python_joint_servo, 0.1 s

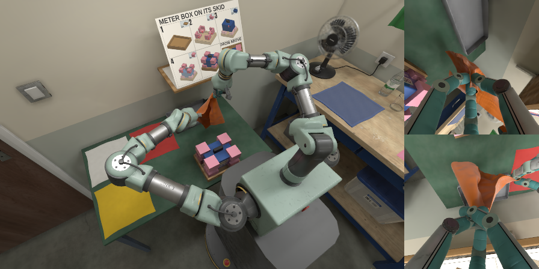R joints 119 18 -90 89 138 -115 62, 536 -53 347, 30 -1 -95, 66 73 20, 16, tips 0 11 140, 1 -15 142, 21 6 134. L joints 112 45 -107 118 -115 44 78, 547 72 248, 49 -56 -67, 87 24 43, 1, tips 0 7 148, 7 -6 148, -7 -6 148. Torso joints 322. Base. Camera -51 368 993, 51 -29 -81, -50 -87 0
right.servo_j([2.075, 0.322, -1.576, 1.553, 2.417, -2.007, 1.088])
right.gripper.move(0.016)
right.move_thumb(0.000, 0.011, 0.140)
right.move_index(0.001, -0.015, 0.142)
right.move_middle(0.021, 0.006, 0.134)
left.servo_j([1.948, 0.781, -1.869, 2.058, -2.002, 0.775, 1.362])
left.gripper.move(0.001)
left.move_thumb(0.000, 0.007, 0.148)
left.move_index(0.007, -0.006, 0.148)
left.move_middle(-0.007, -0.006, 0.148)
torso.move(0.322)
base.move(0.000, 0.000, 0.000)

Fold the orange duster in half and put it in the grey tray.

right.servo_j([2.055, 0.333, -1.549, 1.568, 2.403, -2.022, 1.005])
right.gripper.move(0.042)
right.move_thumb(0.000, 0.023, 0.130)
right.move_index(-0.030, -0.017, 0.118)
right.move_middle(0.025, -0.014, 0.122)
left.servo_j([1.957, 0.783, -1.875, 2.065, -2.013, 0.778, 1.344])
left.gripper.move(0.000)
left.move_thumb(0.000, -0.004, 0.142)
left.move_index(-0.005, 0.003, 0.140)
left.move_middle(0.006, 0.003, 0.140)
